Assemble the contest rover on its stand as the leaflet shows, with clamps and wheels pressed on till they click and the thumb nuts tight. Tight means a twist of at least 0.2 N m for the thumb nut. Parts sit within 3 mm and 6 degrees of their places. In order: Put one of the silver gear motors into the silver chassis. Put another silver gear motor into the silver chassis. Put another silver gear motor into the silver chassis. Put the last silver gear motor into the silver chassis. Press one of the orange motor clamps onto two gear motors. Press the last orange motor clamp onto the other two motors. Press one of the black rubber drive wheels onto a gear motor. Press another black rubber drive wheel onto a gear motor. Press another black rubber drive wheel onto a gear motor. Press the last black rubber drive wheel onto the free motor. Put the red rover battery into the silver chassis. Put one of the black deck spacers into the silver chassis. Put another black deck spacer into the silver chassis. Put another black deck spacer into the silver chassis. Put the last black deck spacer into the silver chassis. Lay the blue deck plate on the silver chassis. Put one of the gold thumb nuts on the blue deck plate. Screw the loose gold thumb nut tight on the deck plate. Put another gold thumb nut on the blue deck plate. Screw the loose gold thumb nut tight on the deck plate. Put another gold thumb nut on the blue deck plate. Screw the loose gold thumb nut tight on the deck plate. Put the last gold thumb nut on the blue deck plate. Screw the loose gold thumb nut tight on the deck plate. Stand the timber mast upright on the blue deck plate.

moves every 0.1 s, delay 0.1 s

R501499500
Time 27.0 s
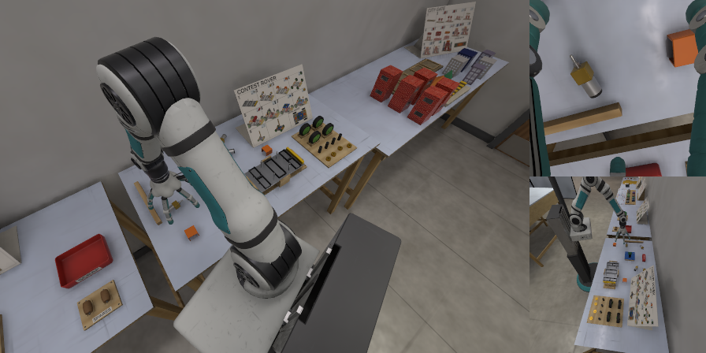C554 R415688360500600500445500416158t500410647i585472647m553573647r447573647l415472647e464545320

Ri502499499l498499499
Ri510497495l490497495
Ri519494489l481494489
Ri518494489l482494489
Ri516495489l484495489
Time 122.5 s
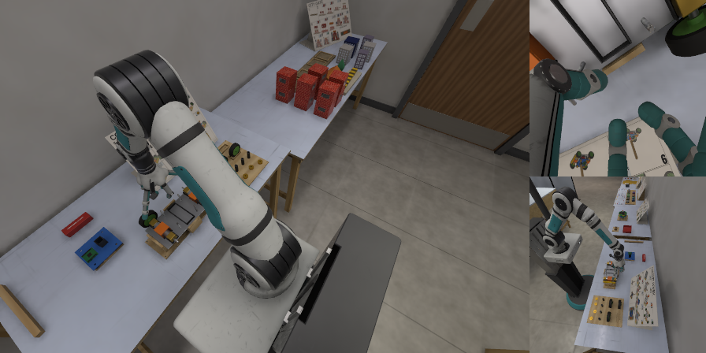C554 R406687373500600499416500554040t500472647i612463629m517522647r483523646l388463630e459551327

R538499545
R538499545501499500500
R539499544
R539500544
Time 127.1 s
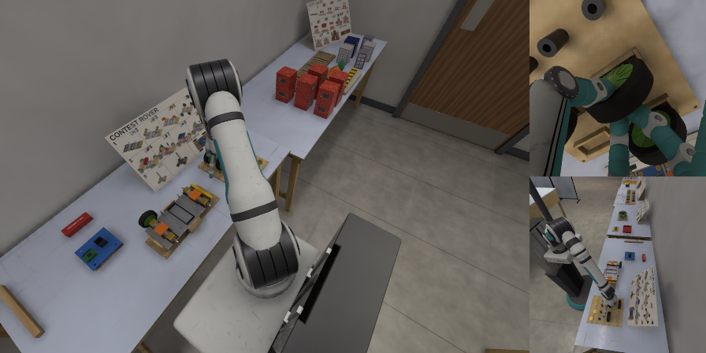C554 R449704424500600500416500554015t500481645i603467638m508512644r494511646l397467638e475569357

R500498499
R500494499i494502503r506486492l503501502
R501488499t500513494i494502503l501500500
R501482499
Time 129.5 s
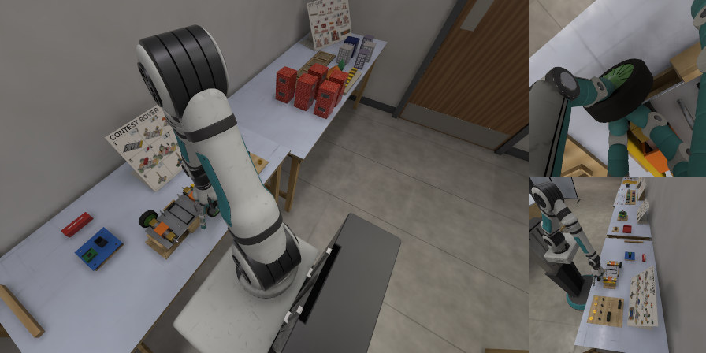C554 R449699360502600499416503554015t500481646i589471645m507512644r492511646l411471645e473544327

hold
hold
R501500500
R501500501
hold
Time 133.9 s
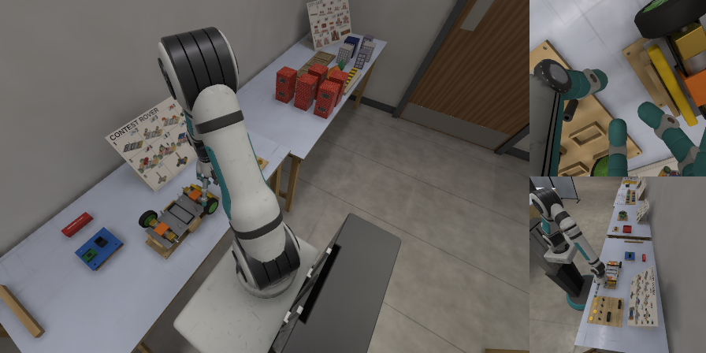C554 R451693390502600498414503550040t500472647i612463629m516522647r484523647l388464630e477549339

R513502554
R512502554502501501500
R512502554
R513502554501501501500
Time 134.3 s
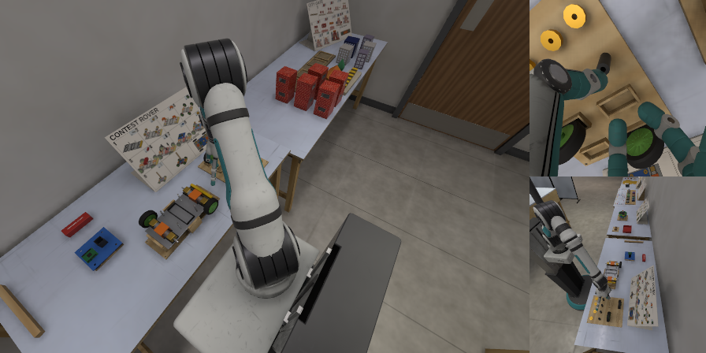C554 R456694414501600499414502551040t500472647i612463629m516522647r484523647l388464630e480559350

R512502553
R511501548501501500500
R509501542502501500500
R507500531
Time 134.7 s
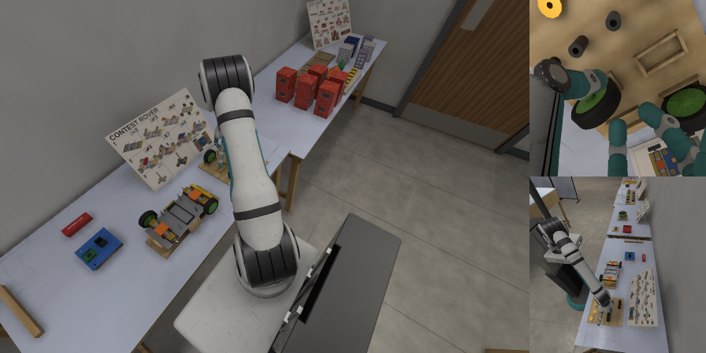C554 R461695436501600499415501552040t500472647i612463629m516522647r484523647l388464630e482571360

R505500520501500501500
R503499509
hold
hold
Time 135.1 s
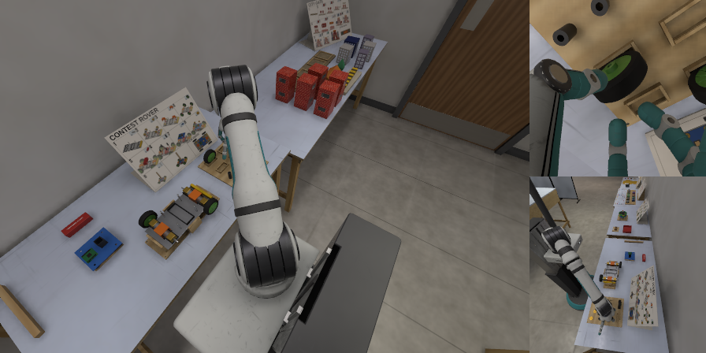C554 R462696444500600499415500553040t500472647i612463629m516522647r484523647l388464630e483575363

hold
hold
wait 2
R500498498
hold
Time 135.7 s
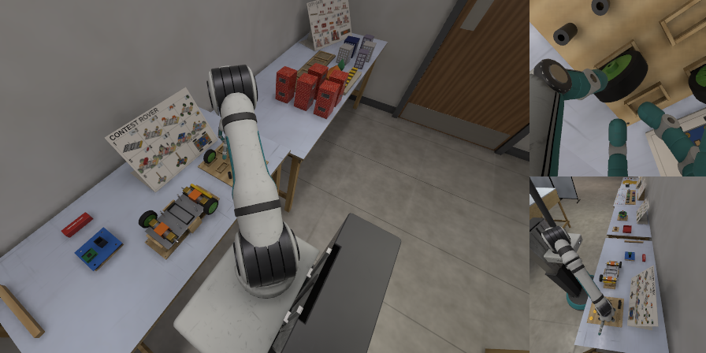C554 R462696444500600500415500553040t500472647i612463629m516522647r484523647l388464630e483575363

hold
R500499498
hold
R500503499500501500500t500504500m498497500r502497500
R499512500t500503499m498498499r501498499
R499518500501501499500t500507497i498501502m496494497r504495497l503501503
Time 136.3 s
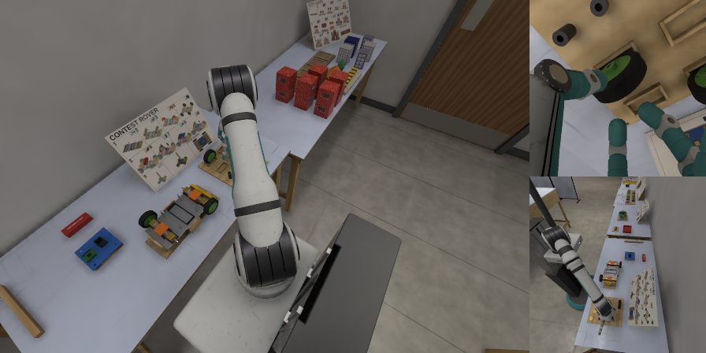C554 R462697444500600500415500553037t500474647i612463629m515521647r484522647l388464630e483576364

R500519500t500502500i501500500m499498500r501498500l499499499
R500513500500501500500t500503501m498497501r502498501
R501506499l498499498
Rt500502499i499500501m499499499r501499499l499500499
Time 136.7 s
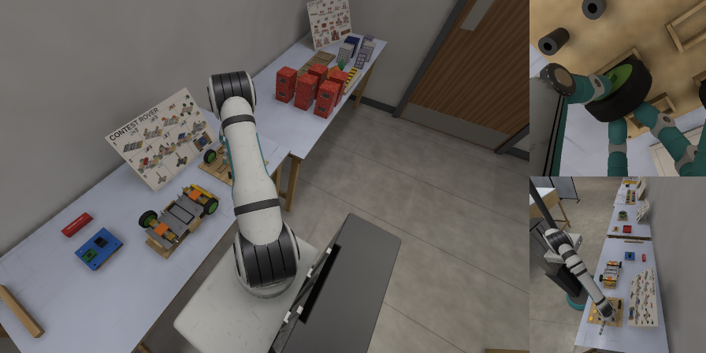C554 R462704445501600500416501554029t500478646i613463629m513518647r486519646l388463630e482580366

Rt500508497i496501503m496494497r504494497l503501503
Rt500502500i500501500m498498500r501498500l500500499
Rt500502501i501500499m499498501r501498501
Rt500500499m500499500r499501501l499500499
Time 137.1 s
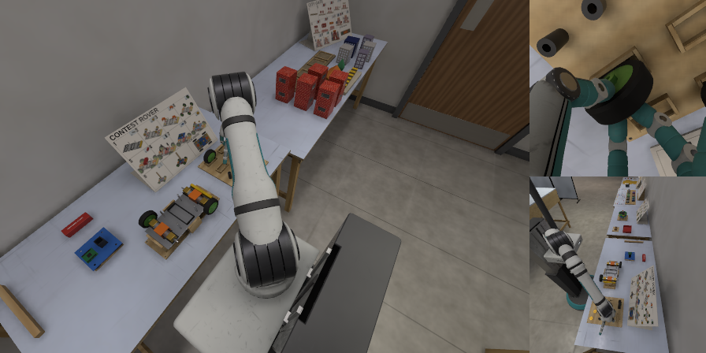C554 R462704445500600500416500554022t500481646i611464630m511516646r489516645l389464631e482580366

Rt500507496i496501503m497495496r503496497l501500500
Rt500513492i494502505m494491493r506492494l503501502
Ri494502505m494491494r506491494l505502504
Rt500512493i494502505m494491495l504502504
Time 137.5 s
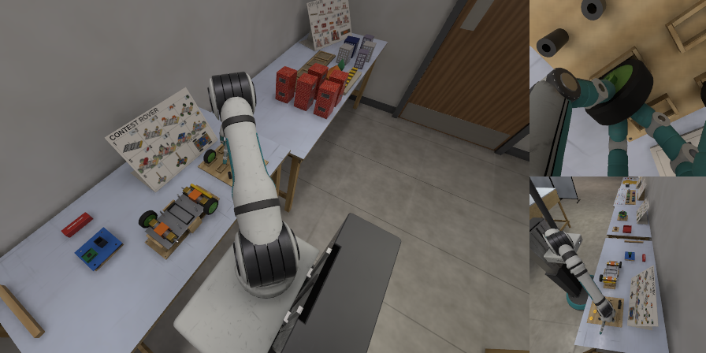C554 R462704445500600500416501554019t500483644i608465633m510514645r490515644l395466636e482580366

Ri494502505l503501502
Ri494502504
Ri494502504m495490495l502500501
R500498498i494502504r504492496l504501503
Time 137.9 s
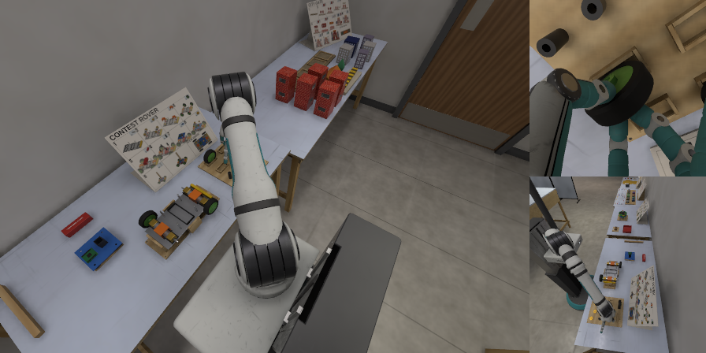C554 R462704445500600500416500554018t500484644i601467638m509514645r490515644l399467639e482580366

R500494498i493502504m496490494l505502503
R500488499i493502504l503501502
R500482499i493502504l501500500
R500477498t500512493i494502503r503492496l501500500
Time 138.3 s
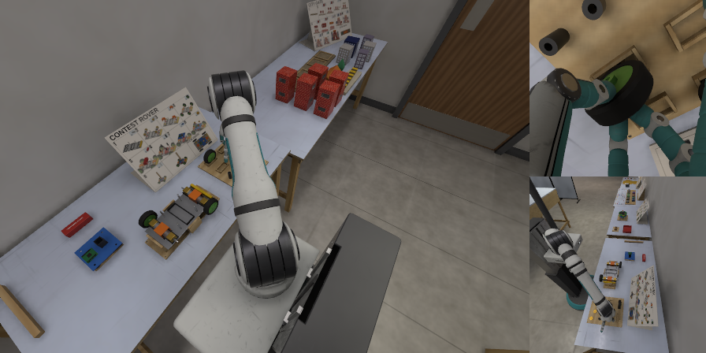C554 R462701444500600500416500554018t500483644i594469643m509514645r490515644l404469642e482578364

R497473496
R492472491l503501502
R481480479l504502502
R470489468
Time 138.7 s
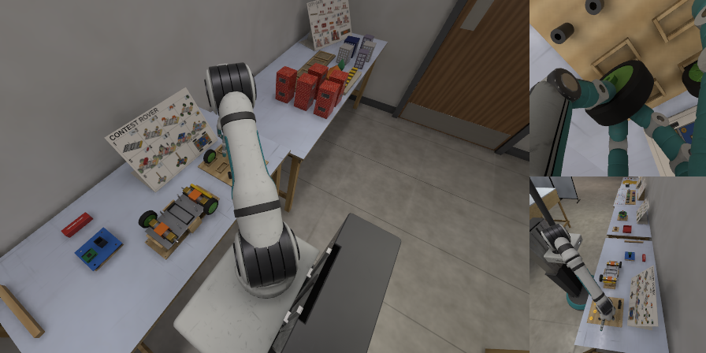C554 R459691442500600500416500554018t500483644i589471645m509514645r490515644l406469643e481570359

R463495461
R461498459m496490494r503492496l502501501
R460499458
R461499458500501500500
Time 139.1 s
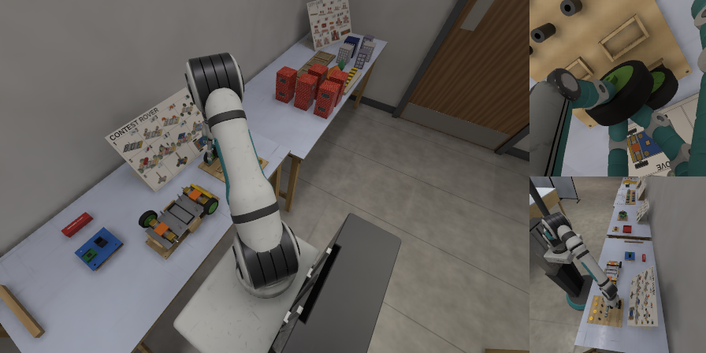C554 R443689425501600500416500554018t500483644i589471645m509514645r490515644l409471645e473562351

R461498459
R461499459
R460499459499500501500
R461499459
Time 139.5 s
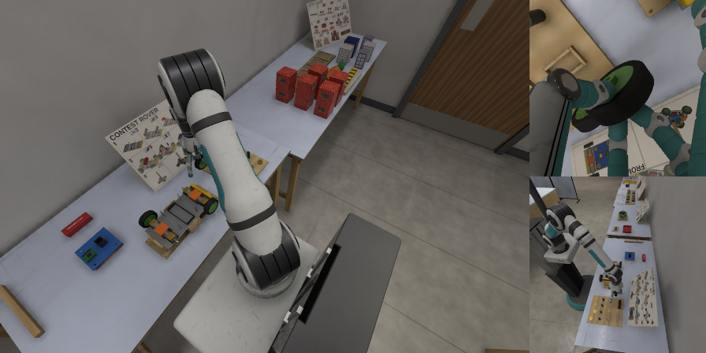C554 R426689408501600501417500555018t500483644i589471645m509514644r490515644l410471645e465558342

R462500460t500513493m497489495r502492497l501500500
R465503462
R473511471
R483519482
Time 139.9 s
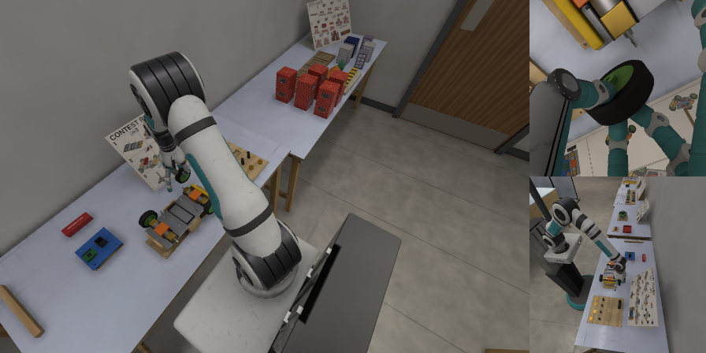C554 R409690391501600500417500555018t500483645i589471645m510514645r490515645l411471645e458558336

R493521492
R498517497500501501500
R500509499
hold
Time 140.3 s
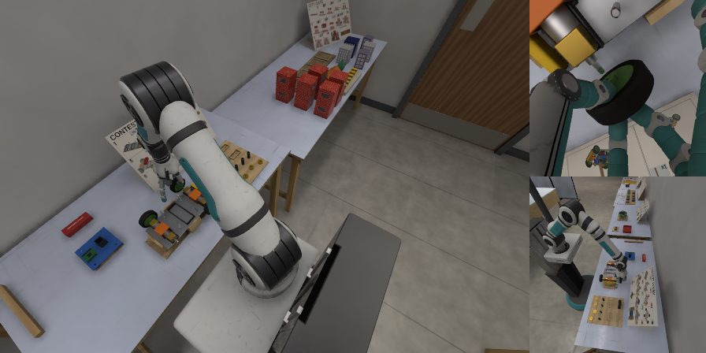C554 R406699387500600500417500556018t500483645i589471645m510514645r490515645l411471645e455562337

hold
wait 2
R502499500m497488493r501491496
R502499501
hold
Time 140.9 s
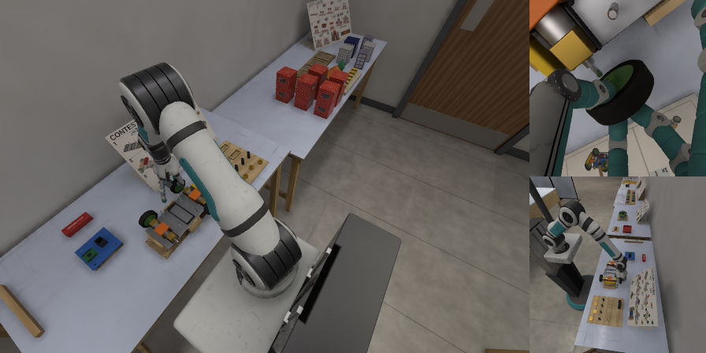C554 R406699388500600500417500556018t500483645i589471645m510514645r490514645l411471645e455562338

hold
hold
R502499500499500498500
R503498500498500497500
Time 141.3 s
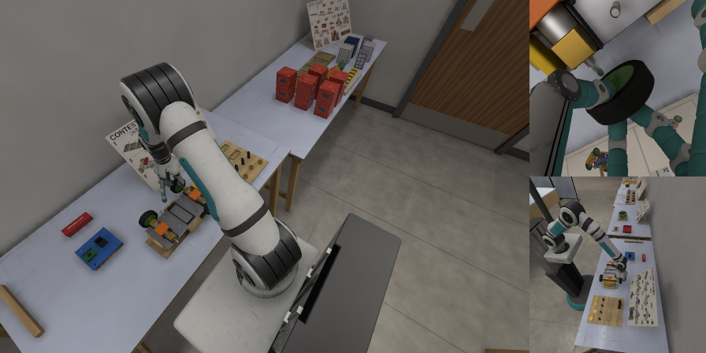C554 R406699388501600499417501556018t500483645i589471645m510513644r489514645l411471645e454562338

R504498498
R506499497
R507499496
R507499496
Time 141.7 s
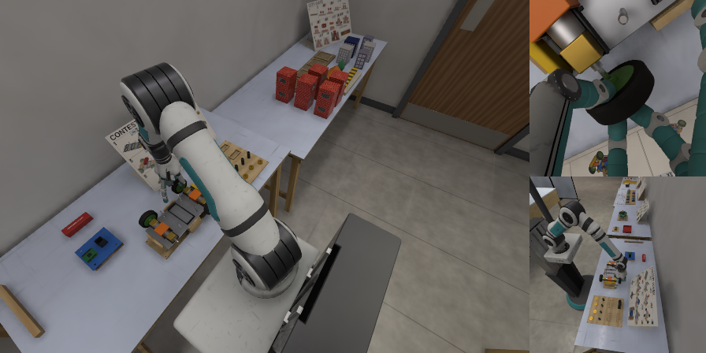C554 R408699387503600498417503556018t500483645i589471645m510513644r489514645l411471645e455562338

R507499496
R509499495
R509499494
R508499495
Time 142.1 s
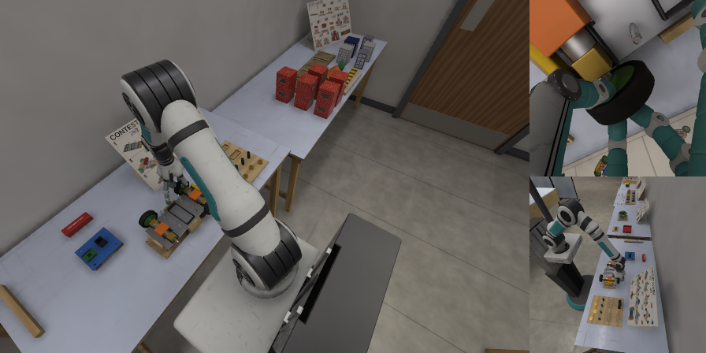C554 R411699385502600499417503556018t500483645i589471645m510514644r489514645l411471645e456560337

R503500499
R498500502
R497500502
hold
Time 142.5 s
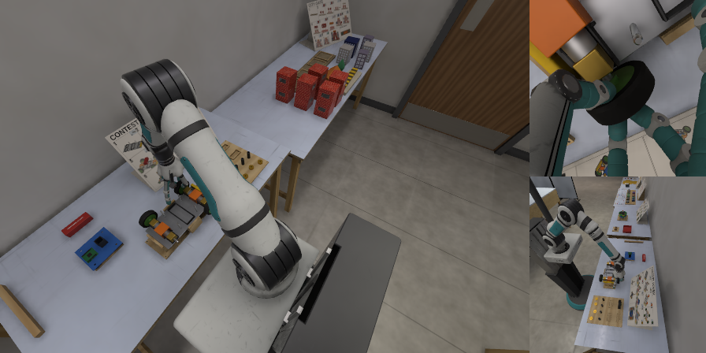C554 R411699385503600498417503556018t500484645i589471645m510514644r489515645l411471645e456560337

hold
Rt500510494m498491496r501494498
R501499500t500504498m499497499r500498499
Rt500499500m500501500r500501500
R501499499
Rm501501500r499501500
Rt500500499
Rt500499500m502501500r498501500
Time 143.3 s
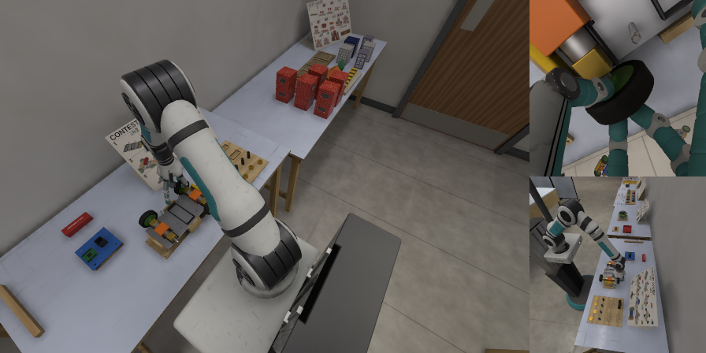C554 R411699385503600498417503556022t500481645i589471645m510516645r489516645l411471645e456560337

R501498500t500499500
R501494500r499500500
R501489500m500499500
R501483499m499499500r501500500
R502481501t500499500m500501500r500501500
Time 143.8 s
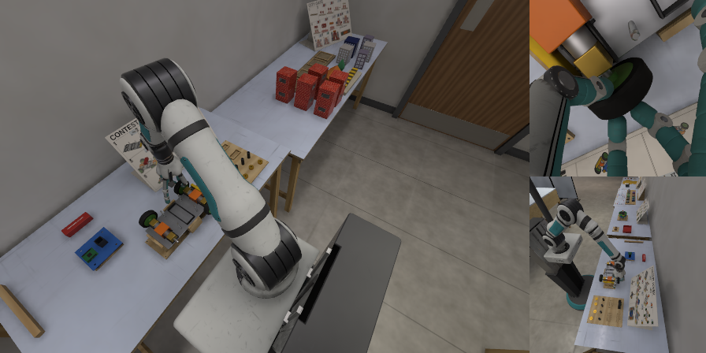C554 R411696385503600498417503556024t500480645i589471645m512516645r487517645l411471645e457558336

R507488513t500495500i507498497m503504500r497504500l493498497
R514497526t500493501i515495491m504506501r496505501l487496492
R519502537500499501500i516495491m504505501l487496492
R522503544i513496491r498503501l487496491
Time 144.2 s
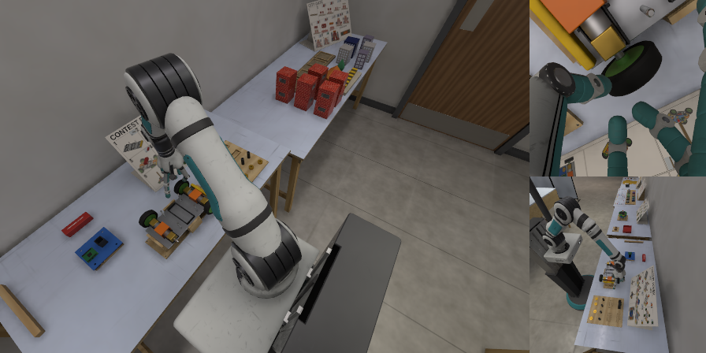C554 R414692393503600498417503556034t500475646i598468640m514520645r485520646l403469641e461559340

R523503546501499501500t500498501i510497492m502502501l490496493
R523503546i507498494l492497494
R523503546501499501500t500499500l494498495
R523503545i503499497
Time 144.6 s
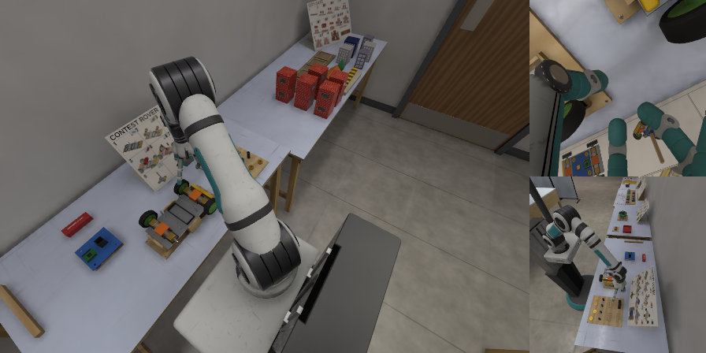C554 R424694413501600499416502554039t500472647i611464631m516522646r484522646l391465632e465566350

R521503540501499500500l497499497
R517502534502499500500
R512501525
R509500516
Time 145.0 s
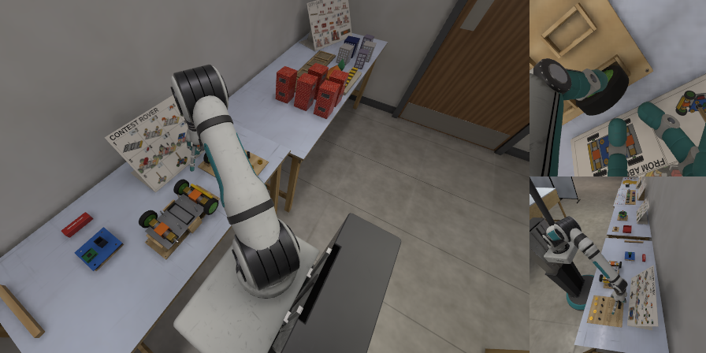C554 R432695430500600500415501553039t500472646i612464629m516522646r484522646l388464629e468573357

R505499508
hold
R500499499
hold
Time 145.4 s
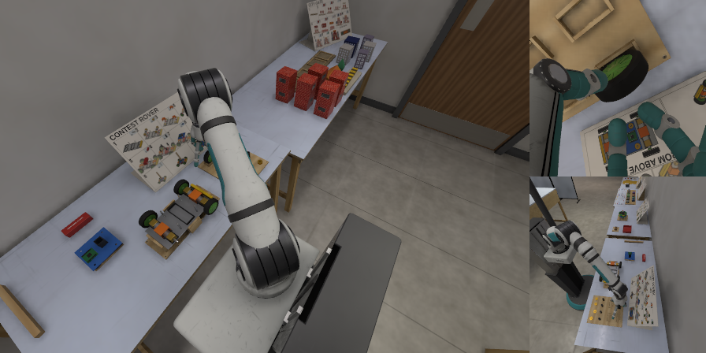C554 R433696434500600500415500553039t500472646i613464629m516522646r484522646l387463629e469574358

hold
hold
R500498498500499501500
hold
R500499499500500500500
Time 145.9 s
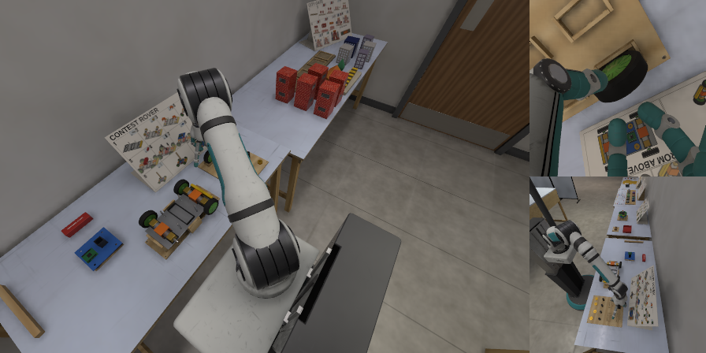C554 R433695433500600500415500552039t500472646i613464629m516522646r484522646l387463629e469574358

R500499499
hold
hold
R501508500500502500500t500503500m498498500r502498500
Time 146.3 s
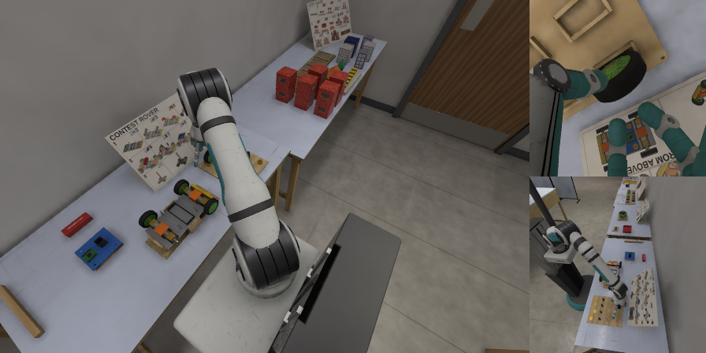C554 R433695433500600500415500553039t500472646i613464629m516522646r484522646l387463629e469574358

R501516501500503500500t500502499m499499499r501499499l500500501
R500519500t500507497i497501503m496495497r504495497l503501503
R500517499t500502500i500499500m499498500r501499500l500500501
R501510499t500502501i501500500m499498501r501498501
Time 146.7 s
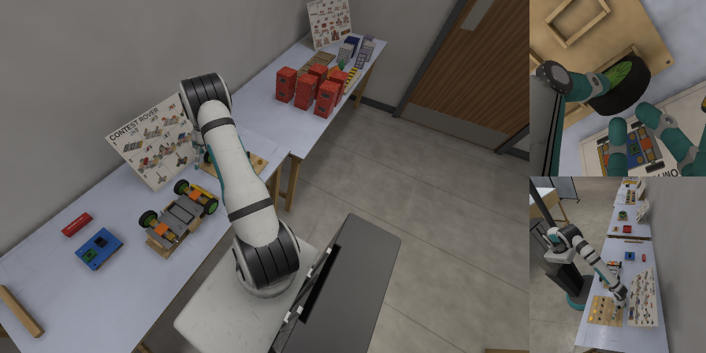C554 R433703434500600500416500555030t500477645i612464630m514519645r486519645l389464631e468579360

R501502499t500501502
Rt500501501r500499501
Rt500505498i498500502m497496498r503497498l502500501
Rt500501500i501499499m500499500r501500500l499500500
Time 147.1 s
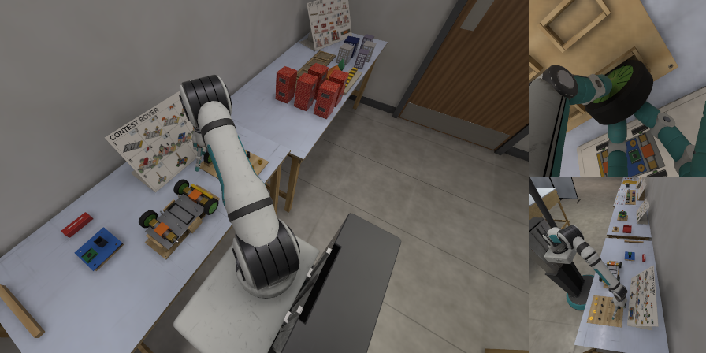C554 R433704434500600500416500555028t500479646i612464630m513518646r487518646l388464630e468580360

Rt500504500m498497500r502497500
Rr501498501
Rt500504501m498497501r502497501
Rt500504500m497497500r503496500
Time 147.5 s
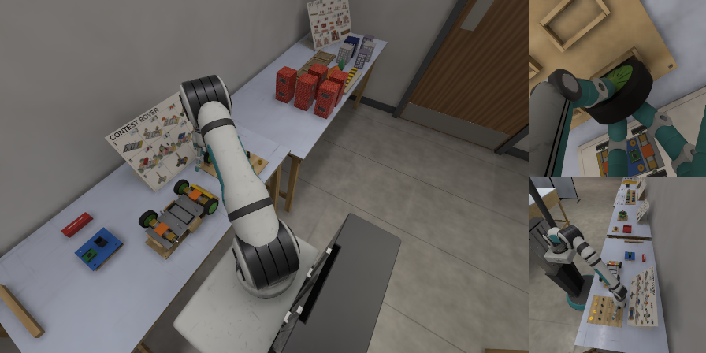C554 R433704434500600500416500555023t500482647i613463629m512516647r488516647l387464629e468580360

Rt500501499m499499499r501499499
Rt500507495i498501502m496495496r504495496l503501503
Rt500513492i495502504m494491493r506490493l506502505
Rt500516491i493503506m493489493r508488493
Ri494502505r507489494l506502505
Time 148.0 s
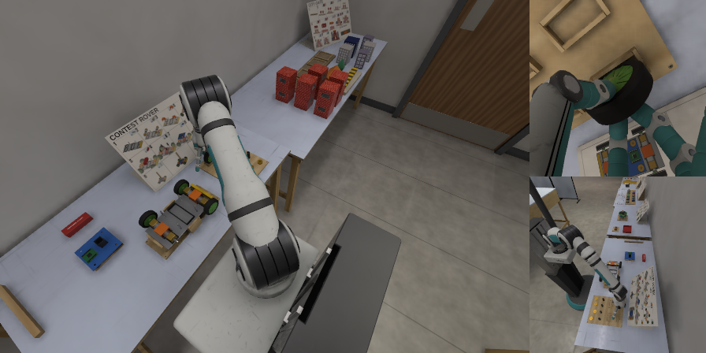C554 R433704434500600500416500555018t500484646i609465632m510515645r490515646l391465633e468580360

Ri494502505r506489494l506502505
Rt500514492i494502505l506502505
Ri494502504m495489494l506502504
Ri494502504l507502504
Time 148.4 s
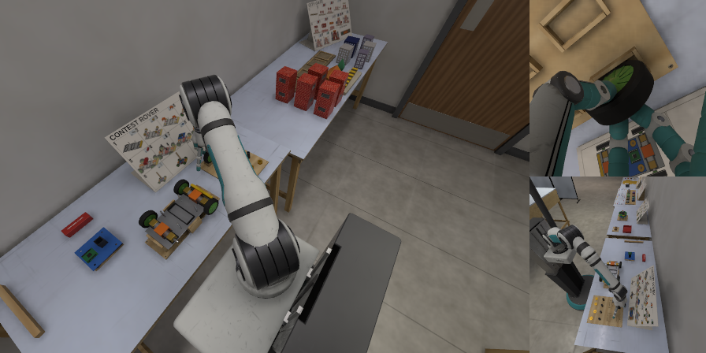C554 R433704434500600500416500555018t500484646i603467638m510515645r491515646l397467638e468580360

R500498499i495501503l506502504
R500494499i494502503r505488493l507502504
R500488499
R501482499i495501502
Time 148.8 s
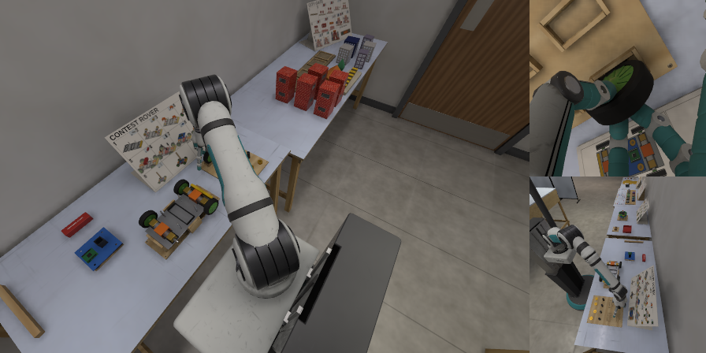C554 R433703434500600500416500555018t500484646i595469642m510514645r491515646l405470643e468578359

R501477499i495502502l503501501
R501471498
R500465497m496489495r504488494l503501501
R500461491
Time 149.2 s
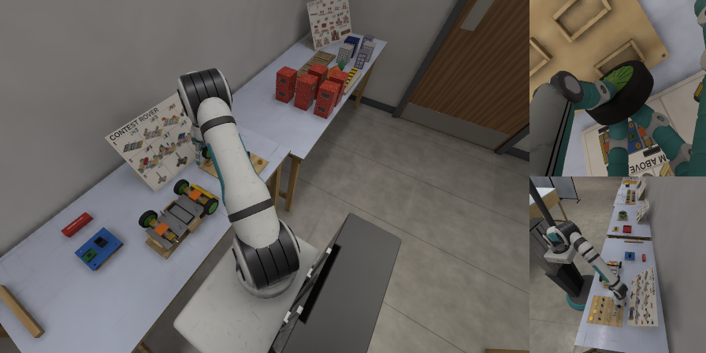C554 R433692433500600500416500555018t500484646i590471644m510514645r491514646l409471644e470571356

R499462484
R499471473
R498480463
R497489453
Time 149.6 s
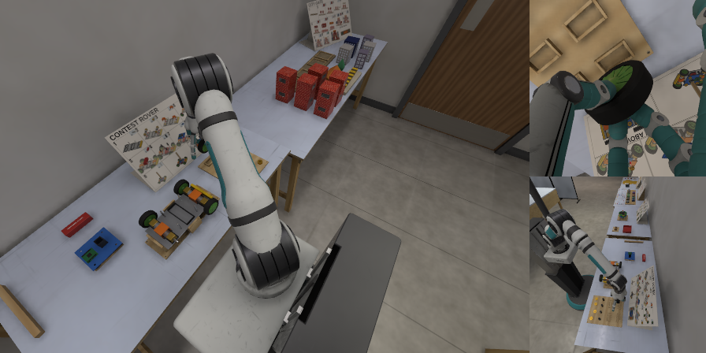C554 R432678425500600500416500555018t500484646i589471645m510514646r490514646l411471645e472559346

R496495447m497488494
R497499444
R497499444
R497499444
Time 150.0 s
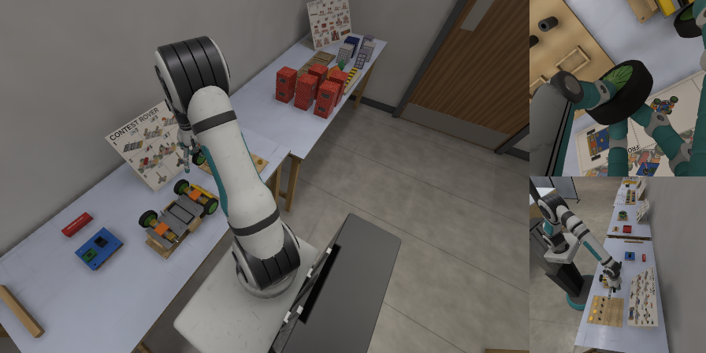C554 R431677402500600501416500555018t500484646i589471645m510514646r490514646l411471645e473548334

R497499445
R497499445
R497499445
R497499444
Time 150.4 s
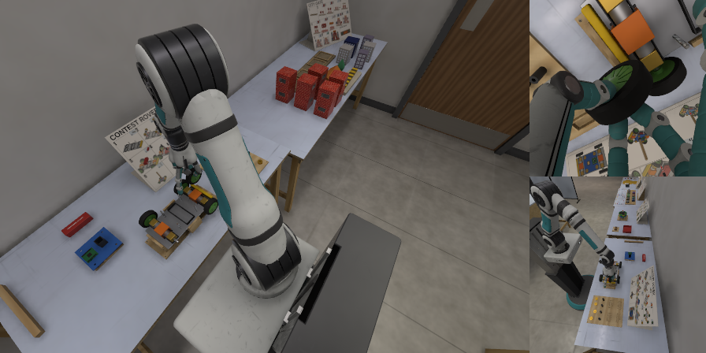C554 R429676378500600501416500555018t500484646i589471645m510514646r490514646l411471645e474540321

R497499445
R497499445
R497499445
R497499445t500515491m497488494r503488494
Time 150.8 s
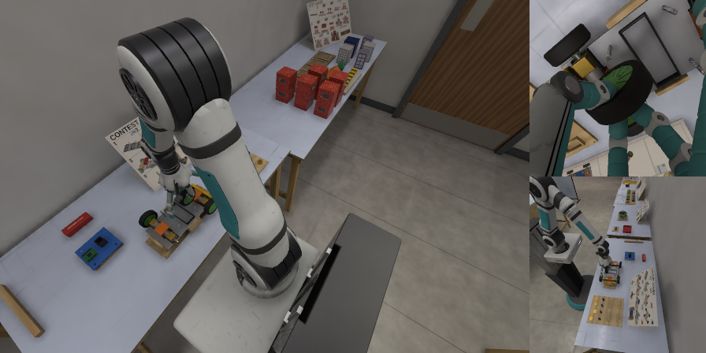C554 R427676354500600501416500555018t500484646i589471645m510514646r490514646l411471645e477535309

R498500446
R498504450
R498509455
R498519465
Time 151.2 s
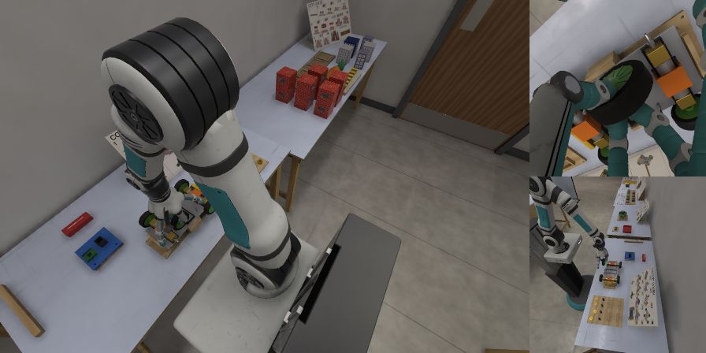C554 R426678331500600501416500555018t500484646i589471645m510514646r490514646l411471645e479533301

R498529476
R499536487
R500537495
R501529500
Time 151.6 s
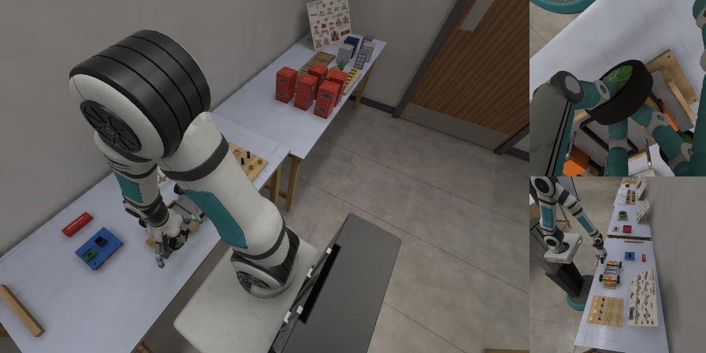C554 R425691322501600500416500555018t500484646i589471645m510514646r490514646l411471645e466539304

R502519501
R502509500
hold
Rm498487494r502487494
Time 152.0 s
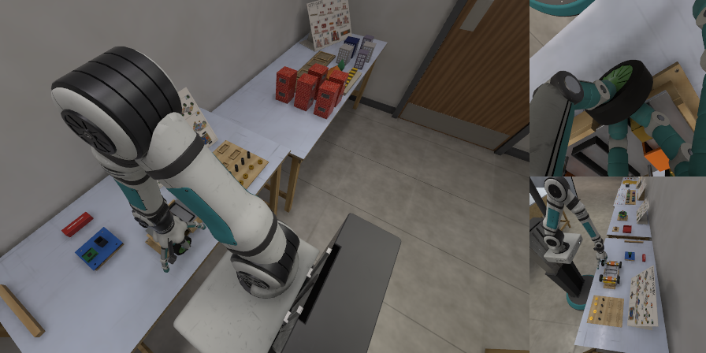C554 R425699322500600500416500555018t500484646i589471645m510514646r490514646l411471645e461542306

hold
hold
hold
R502500501
R502500502
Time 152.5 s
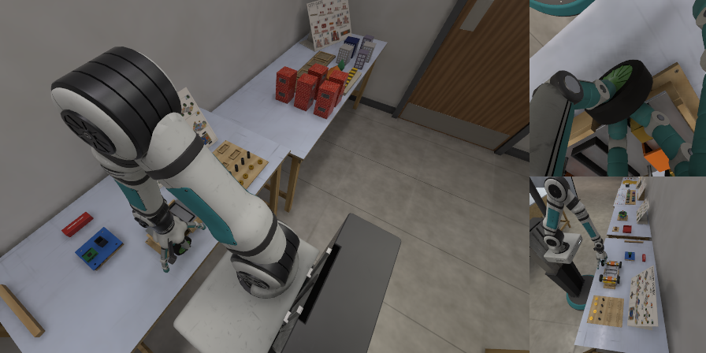C554 R425699322500600500416500555018t500483646i589471645m510513646r490514646l411471645e461542307

hold
hold
hold
R500498501499501499500
R498498502499502499500
